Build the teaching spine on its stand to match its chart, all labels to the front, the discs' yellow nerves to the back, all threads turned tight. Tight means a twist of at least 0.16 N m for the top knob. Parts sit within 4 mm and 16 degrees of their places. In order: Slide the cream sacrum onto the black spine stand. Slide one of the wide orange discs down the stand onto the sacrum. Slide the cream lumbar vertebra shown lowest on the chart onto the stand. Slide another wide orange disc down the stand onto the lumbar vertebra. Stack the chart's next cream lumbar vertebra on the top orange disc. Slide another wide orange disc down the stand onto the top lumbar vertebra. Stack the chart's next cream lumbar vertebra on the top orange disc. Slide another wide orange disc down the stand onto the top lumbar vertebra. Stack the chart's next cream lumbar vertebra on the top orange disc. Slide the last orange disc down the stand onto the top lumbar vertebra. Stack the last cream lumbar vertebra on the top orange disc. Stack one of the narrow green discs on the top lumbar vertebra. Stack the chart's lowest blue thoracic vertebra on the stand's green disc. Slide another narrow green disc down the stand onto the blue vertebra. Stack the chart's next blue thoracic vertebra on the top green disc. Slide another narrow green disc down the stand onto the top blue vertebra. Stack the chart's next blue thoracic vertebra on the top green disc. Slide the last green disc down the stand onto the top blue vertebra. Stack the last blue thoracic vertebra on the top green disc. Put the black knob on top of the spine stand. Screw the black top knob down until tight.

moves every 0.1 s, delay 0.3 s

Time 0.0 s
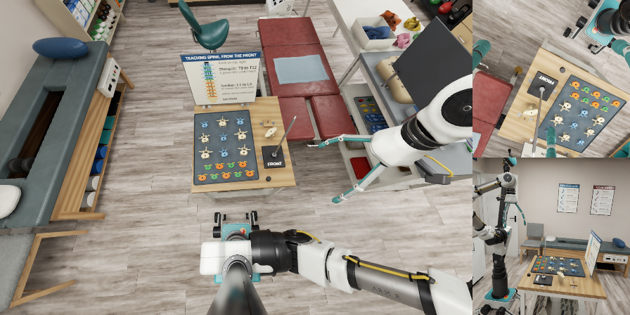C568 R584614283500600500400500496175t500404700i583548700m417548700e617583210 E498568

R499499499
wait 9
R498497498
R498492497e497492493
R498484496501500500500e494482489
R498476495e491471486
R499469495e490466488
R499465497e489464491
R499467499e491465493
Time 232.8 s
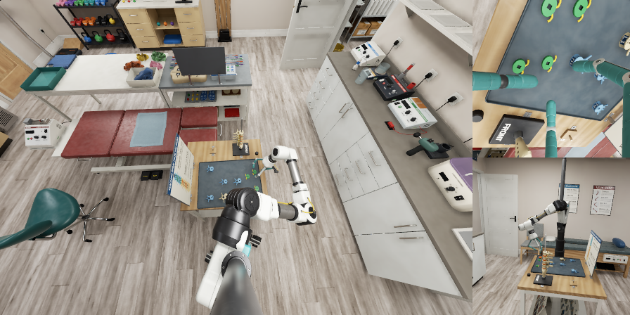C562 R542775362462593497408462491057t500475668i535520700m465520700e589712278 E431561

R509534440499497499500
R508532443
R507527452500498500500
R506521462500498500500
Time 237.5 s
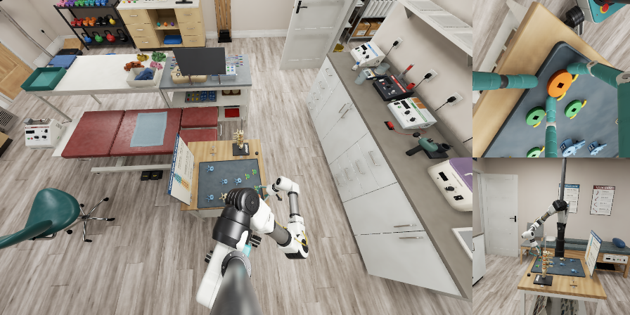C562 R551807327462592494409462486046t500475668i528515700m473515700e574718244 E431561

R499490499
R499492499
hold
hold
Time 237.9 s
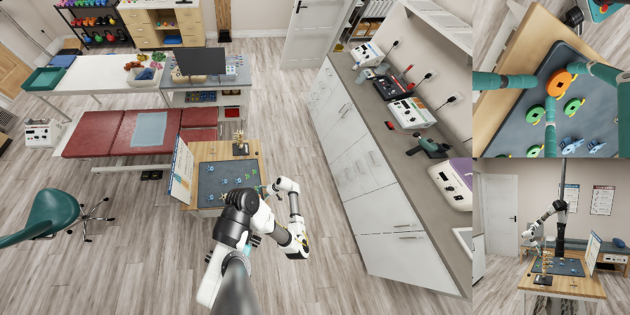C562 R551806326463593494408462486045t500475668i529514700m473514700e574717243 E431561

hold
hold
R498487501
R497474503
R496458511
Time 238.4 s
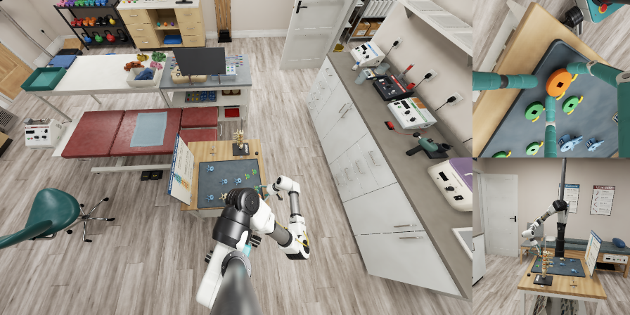C562 R551804326463593494408462486045t500475668i529514700m473514700e575717243 E431561

R493449519500501500500
R490444530e520494528
R486444539500501500500e521497539
R484445544e521499548
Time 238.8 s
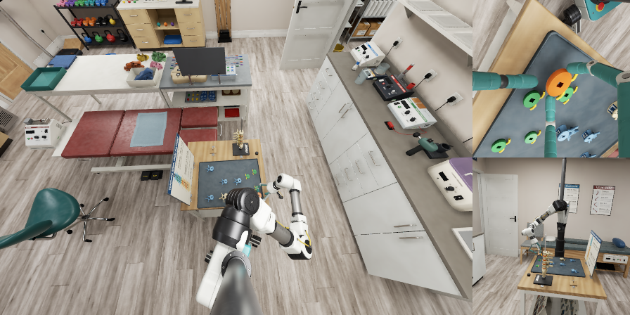C562 R550796328463593494408462486045t500475668i529514700m473514700e577715243 E431561

R484446546500501500500
R484445547
R484446547500501500500
R483445547500501500500
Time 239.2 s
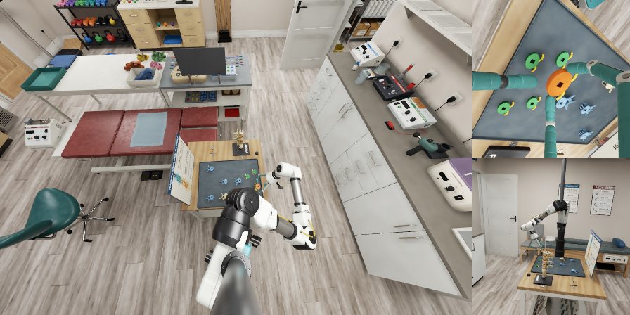C562 R546778341463593495408463487045t500475668i529514700m473514700e583713253 E431561

R483446547
R483446546500501500500e510489565
R483446546500501500500
R483445547500502500500
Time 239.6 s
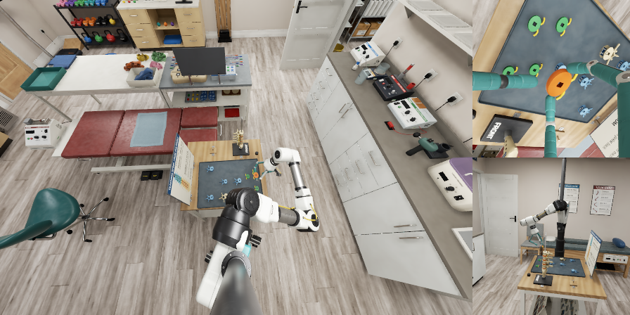C562 R541761356463593495408463488045t500475668i529514700m473514700e589710271 E431561

R483445547
R483445547
R483445546501501500500
R483446546
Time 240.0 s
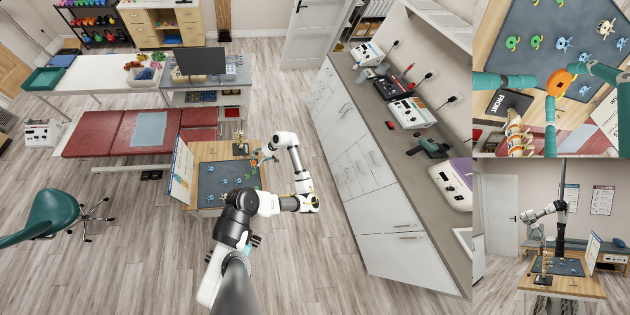C562 R536744371463593496408463490045t500475668i529514700m473514700e592705291 E431561

R483446546501502500500
R483446546
R483446547e482468559
R482447548500501500500
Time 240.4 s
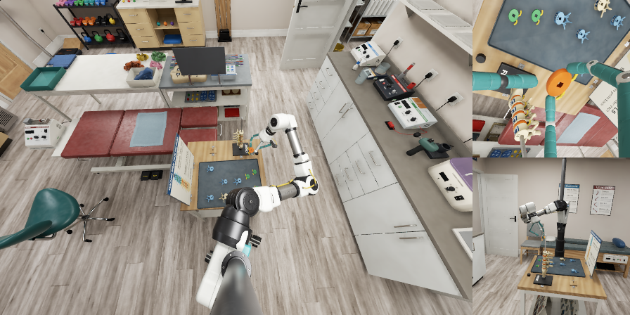C562 R531727386463593496408463491045t500475668i529514700m473514700e592697311 E431561

R482450551500501500500
R481458555
R480467559501502500500e461475556
R480478560e459478551
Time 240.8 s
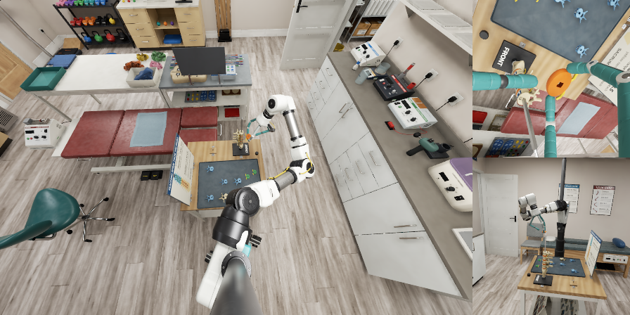C562 R526710401463593496408462492045t500475668i529514700m473514700e587686330 E431561

R482487559e457481547
R485493550e461484538
R489497538
R493498522501501499500
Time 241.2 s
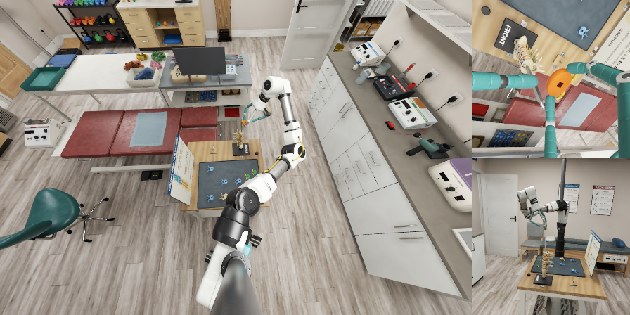C562 R521700420462592496408462494045t500475668i529514700m473514700e576677347 E431561

R496499510
hold
hold
hold
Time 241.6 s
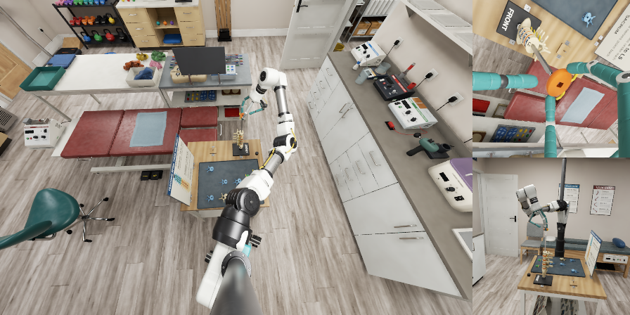C562 R517699432463593497408462494045t500475668i529514700m473514700e566673356 E431561

hold
hold
R500499498
R500498497
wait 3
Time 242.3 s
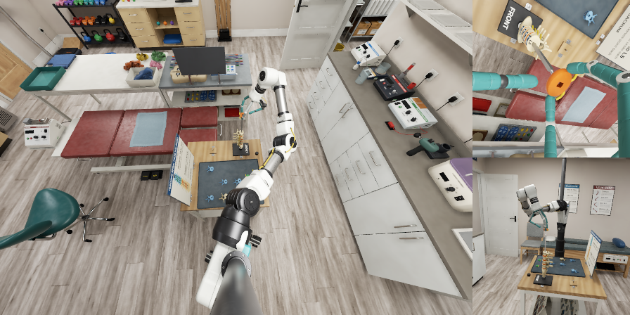C562 R517699433463593497407463494045t500475668i529514700m473514700e565672357 E431561

hold
R499500499
R499502499500500501500
R498505499501500501500
R498506498
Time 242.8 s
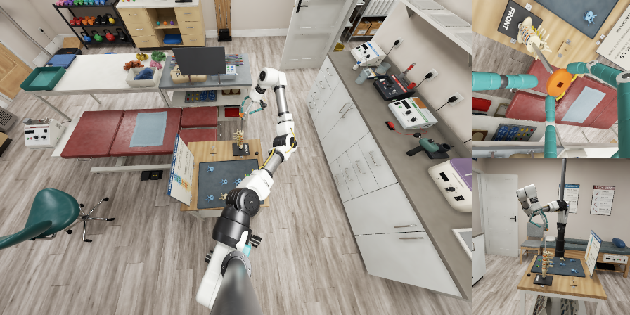C562 R517699433463593497407463494045t500475668i529514700m473514700e565672357 E431561

R497506498501500501500
R498506498
R498506498
R499506499
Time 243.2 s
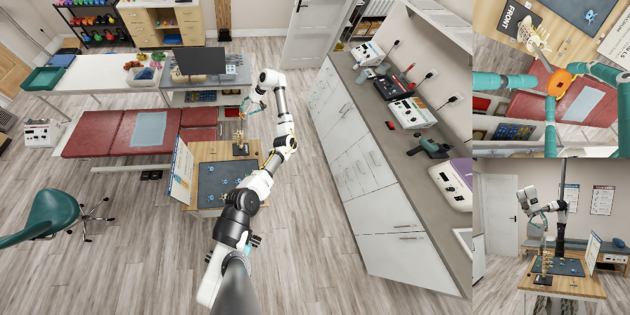C562 R517701433462593498408462494045t500475668i529514700m473514700e566673356 E431561

R499506498
R499505498
R499503498
hold
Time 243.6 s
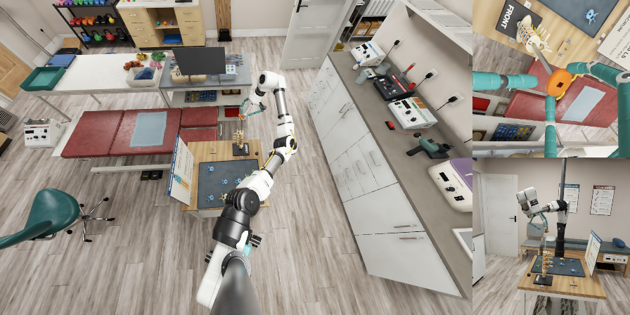C562 R516703433462592498408462494045t500475668i529514700m473514700e566674356 E431561

hold
hold
R500506499
R500513499
R500519498
